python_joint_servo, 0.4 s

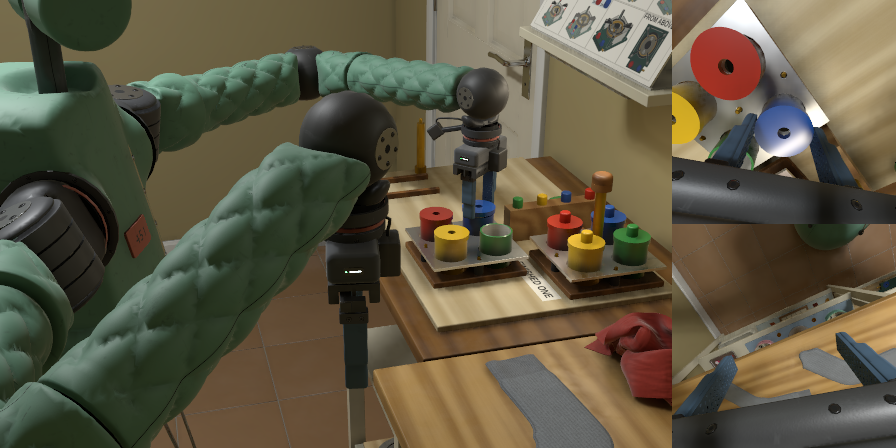R joints 114 86 -84 136 -67 109 -126, 447 -424 1124, 0 0 -100, 0 100 0, 110. L joints 81 60 -77 116 89 -96 17, 690 305 939, 0 -1 -100, 62 78 -1, 59. Torso joints 581. Base. Camera 436 -1180 1603, 0 91 -42, 100 -1 -4
right.servo_j([1.985, 1.508, -1.474, 2.376, -1.175, 1.895, -2.207])
right.gripper.move(0.110)
left.servo_j([1.413, 1.048, -1.335, 2.020, 1.546, -1.682, 0.291])
left.gripper.move(0.059)
torso.move(0.581)
base.move(0.000, 0.000, 0.000)

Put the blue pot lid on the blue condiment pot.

left.servo_j([1.410, 1.048, -1.336, 2.019, 1.543, -1.680, 0.290])
left.gripper.move(0.070)
